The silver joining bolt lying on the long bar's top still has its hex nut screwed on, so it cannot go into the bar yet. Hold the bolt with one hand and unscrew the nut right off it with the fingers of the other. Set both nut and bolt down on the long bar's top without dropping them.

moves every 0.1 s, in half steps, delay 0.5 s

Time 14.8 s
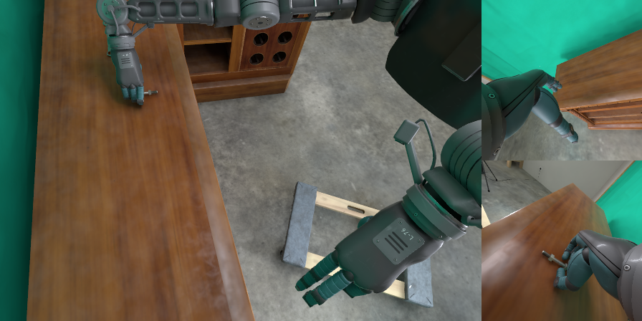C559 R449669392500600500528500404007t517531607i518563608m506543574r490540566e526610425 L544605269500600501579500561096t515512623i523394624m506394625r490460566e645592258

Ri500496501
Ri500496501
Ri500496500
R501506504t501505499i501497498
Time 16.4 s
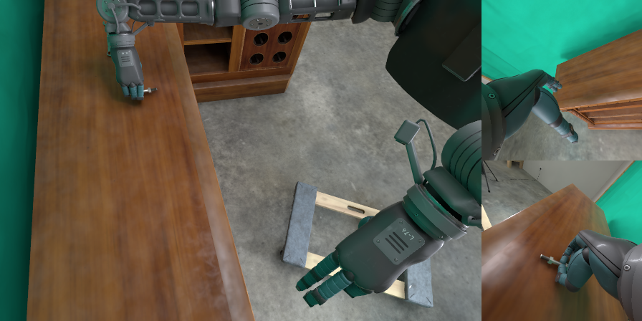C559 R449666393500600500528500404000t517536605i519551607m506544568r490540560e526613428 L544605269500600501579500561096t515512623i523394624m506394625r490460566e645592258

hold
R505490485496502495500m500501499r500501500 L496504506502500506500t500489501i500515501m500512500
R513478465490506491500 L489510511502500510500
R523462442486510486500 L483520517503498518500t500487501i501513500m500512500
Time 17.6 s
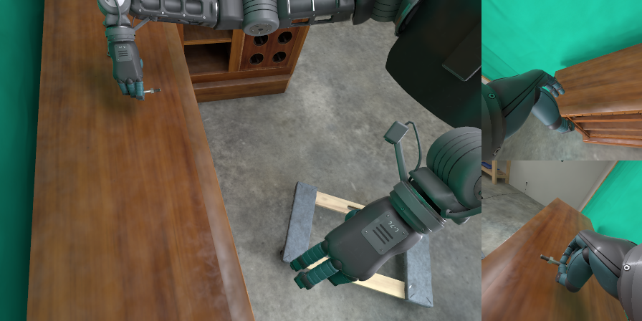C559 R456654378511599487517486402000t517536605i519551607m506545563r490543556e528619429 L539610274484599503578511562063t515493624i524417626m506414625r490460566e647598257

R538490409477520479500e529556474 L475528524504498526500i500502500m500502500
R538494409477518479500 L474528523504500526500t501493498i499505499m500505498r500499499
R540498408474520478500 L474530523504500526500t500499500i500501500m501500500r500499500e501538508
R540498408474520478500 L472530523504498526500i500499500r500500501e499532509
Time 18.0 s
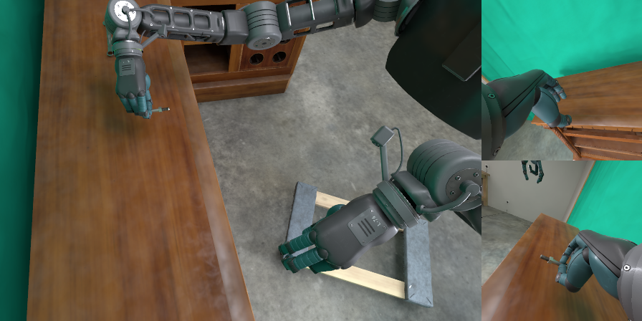C559 R465649356525591467498467406000t517536605i519551607m506545563r490543556e532631426 L533615280464593506573524564034t515479625i524430625m506429625r490460566e649607257

R540502408477520479500 L472530523505498526500e498536511
R540502408477518479500 L471530519505498526500m500499500e494546517
R540504408477518479500t504519489i505480483 L471530519504498526500
R542504407476520477500 L469532520504498526500
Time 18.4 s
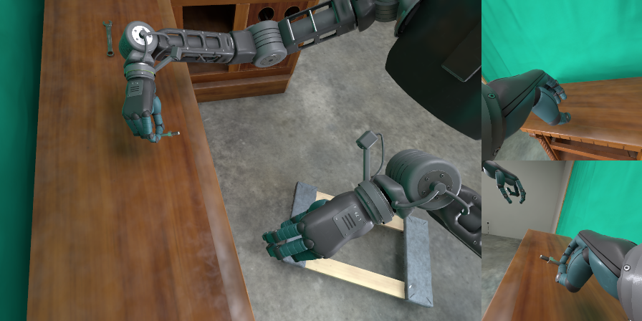C559 R473647339532582452482456412000t517536605i519551607m506545563r490543556e536639422 L528620284450586508568533565028t515475624i524432625m506432625r490460566e649614258

R540502408477520479500e540530470 L467532519504498526500
R537502418480518480500e526518484 L466530513504498522500
R530502431483514483500e515510494 L467526508503498520500
R523502447487512488500e507506497 L474520504504498516500
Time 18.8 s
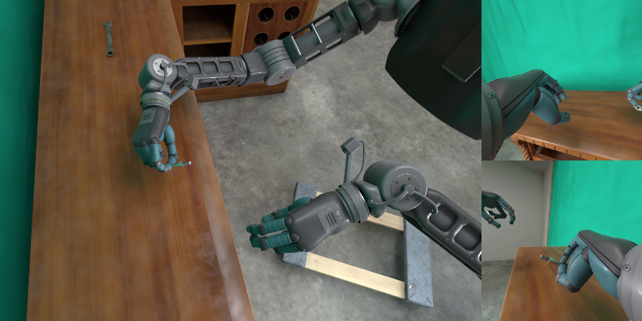C559 R481646319536567435463446424000t517536605i519551607m506545563r490543556e544648415 L522626289436576511561542568029t515475624i524431625m507431625r490460566e649621261

R517504461490508491500e504504499 L481518501502500510500
R509502479e502502499 L489508500500500506500
R503502492497502499500e500502500
Re501500502
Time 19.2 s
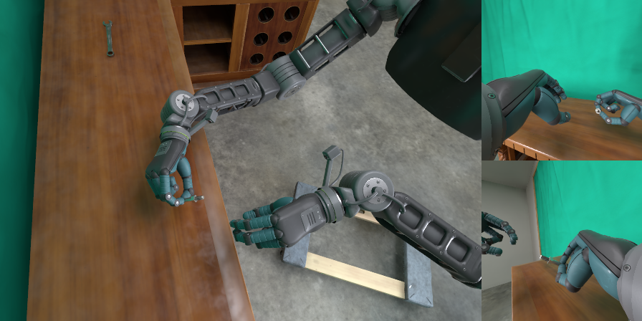C559 R489646300535551421445443439000t517536606i519551607m506545563r490543556e552654409 L515631293423563511552550569029t515475624i524431625m507431625r490460566e647631266

hold
L498500501
R498500501 L480502510
L464502518497502499500
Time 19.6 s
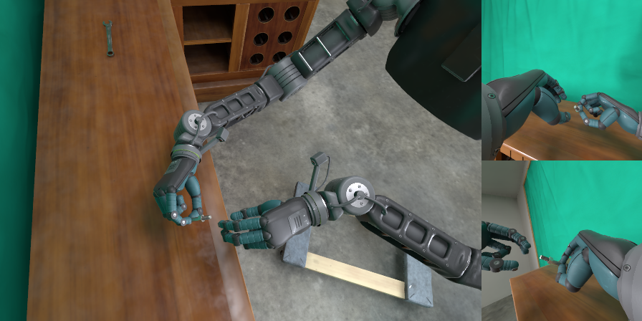C559 R493646291534542416438443446000t517536606i519551607m506545563r490543556e553655408 L510635293418556512547553570029t515475624i524431625m507431625r490460566e645636270

L468502516482512503500
L486500508462526506500
L499502498439542508500e525470465
L503500497424552509500
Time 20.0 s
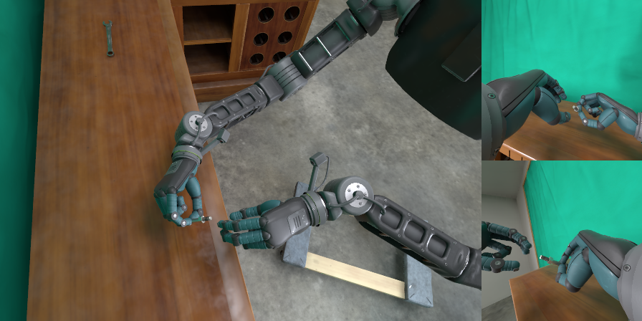C559 R493646291533542415438442447000t517536606i519551607m506545563r490543556e553655408 L510635293418556512547553571029t515475624i524431625m507431625r490460566e644636270

L501500497419556511500
L500500500417558512500
L500502500416560510500
L499502498416558510500
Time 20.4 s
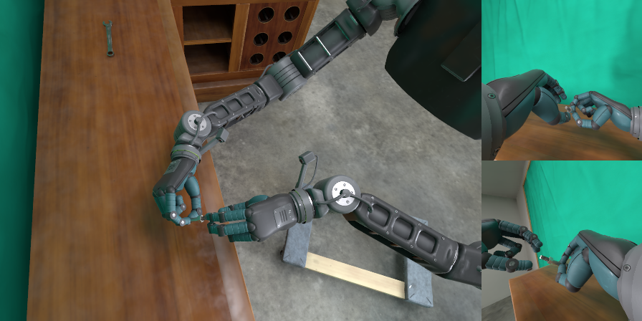C559 R493646292533542416438442447000t517536606i519551607m506545563r490543556e553655408 L505635296418556512553566554029t515475624i524431625m507431625r490460566e643633269

R500500500 L499500498416558510500
L499500498423554510500
L500498500449536506500
hold
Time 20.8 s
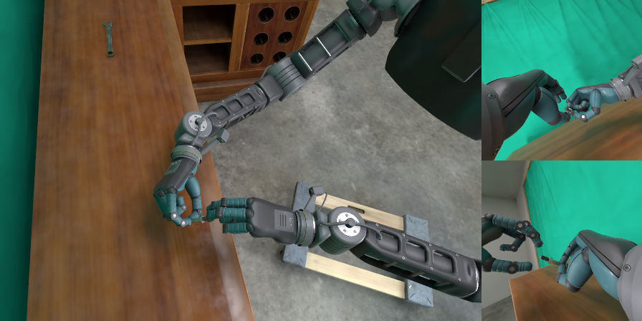C559 R493646291533542416438442447000t517536606i519551607m506545563r490543556e552655408 L505635296418556511556583497029t515475624i524431625m507431625r490460566e646629265

hold
hold
L499498498482514503500
L499498498459528505500
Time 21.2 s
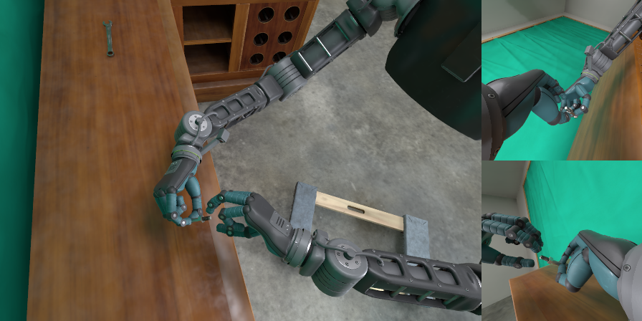C559 R493646292533542416438442447000t517536606i519551607m506545563r490543556e553655408 L505635296418556511535565433029t515475624i524431625m507431625r490460566e641627267

L497498499439542508500
L498500501426550509500
L498500501418556509500
Rt504519489i505480482 L498498501416556510500
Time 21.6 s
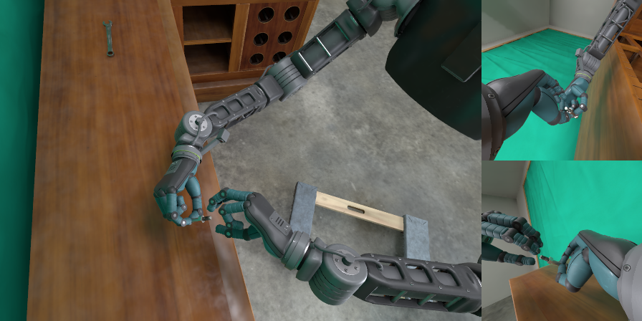C559 R493646292533542416438442447000t517536606i519551607m506545563r490543556e553655408 L505635296418556512530559425029t515475624i524431625m507431625r490460566e640626267

L498498501416556510500
L498498501416556510500
L499498503416556510500
L501500502422554508500
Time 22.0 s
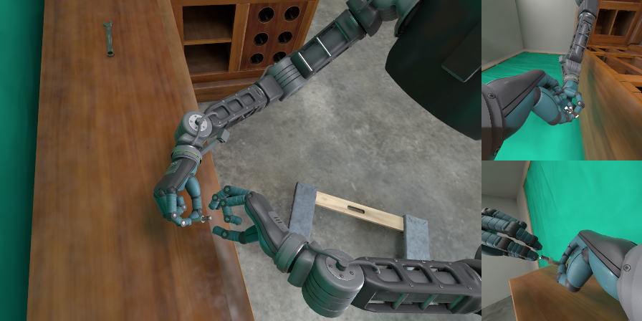C559 R493646291533542416438442447000t517536606i519551607m506545563r490543556e553655408 L505635295418556512504527404029t515475624i524431625m507431625r490460566e632618270

L500500500448534505500
hold
hold
L501500502500500500500
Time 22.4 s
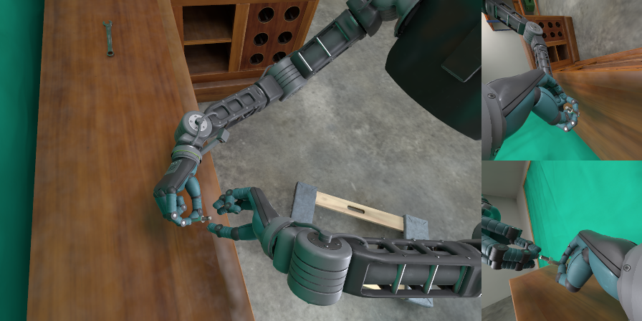C559 R493646291533542416438442447000t517536606i519551607m506545563r490543556e553655408 L505635295418555512466469411029t515475624i524431625m507431625r490460566e622604276

hold
hold
L500500500482512503500
L500500500461526504500
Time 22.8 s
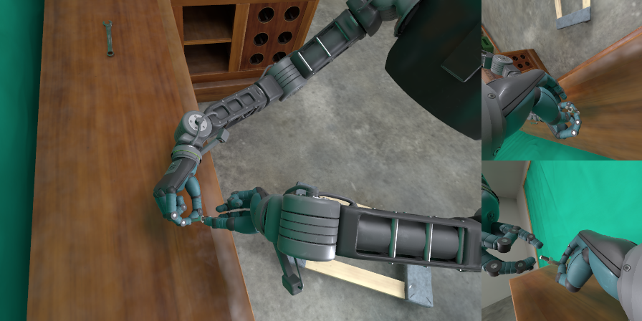C559 R493646292533542416438442447000t517536606i519551607m506545563r490543556e553655408 L505635295418556512449438441029t515475624i524431625m507431625r490460566e619597279

L499498503439542508500
L499500503425552511500
L501498502417556512500
L501500502416556510500
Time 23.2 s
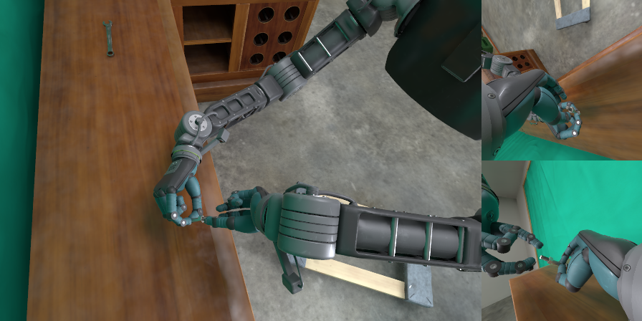C559 R493646292533542416438442447000t517536606i519551607m506545563r490543556e553655408 L505635296418556512449438441029t515475624i524431625m507431625r490460566e619597279

L501500502416556510500
L501500502417556512500
L501500502417558512500
L501500502423554510500
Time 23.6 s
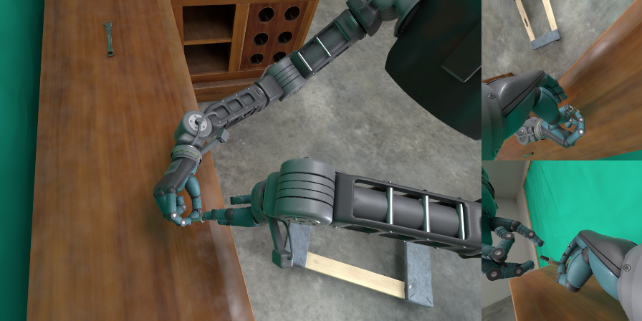C559 R493646292533542416438442447000t517536606i519551607m506545563r490543556e552655408 L505635296418556512443420483029t515475624i524431625m507431625r490460566e618592281

L501500504451534506500
L501500502480512503500
hold
hold
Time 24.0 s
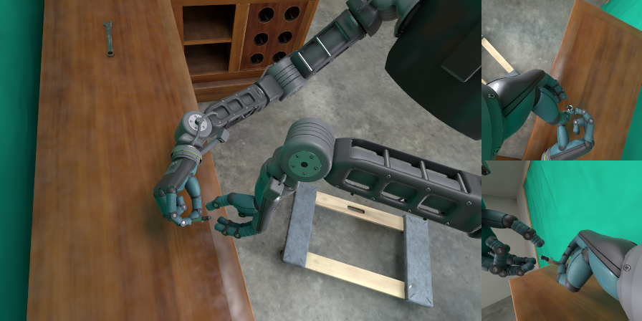C559 R493646292533542416438442447000t517536606i519551607m506545563r490543556e552655408 L505635296418556512457426552029t515475624i524431625m507431625r490460566e619584280

Rt505518490i505480481 L488508496
L476516494
L471520496
L472518500
